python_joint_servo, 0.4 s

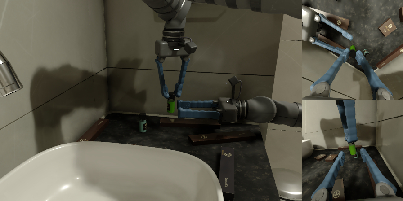R joints 14 15 -45 98 -140 9 -24, 558 99 86, 66 75 0, 75 -66 2, 52. L joints 101 27 -111 88 -106 88 -169, 582 125 139, 3 -1 -100, 37 93 0, 21. Camera -50 710 413, 74 -59 -33, -62 -78 0
right.servo_j([0.250, 0.269, -0.778, 1.713, -2.452, 0.163, -0.422])
right.gripper.move(0.052)
left.servo_j([1.762, 0.474, -1.933, 1.532, -1.851, 1.531, -2.957])
left.gripper.move(0.021)

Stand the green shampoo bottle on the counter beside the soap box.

right.servo_j([0.161, 0.353, -0.733, 1.852, -2.455, 0.191, -0.427])
left.servo_j([1.782, 0.691, -1.934, 1.718, -2.024, 1.411, -2.593])
left.gripper.move(0.000)
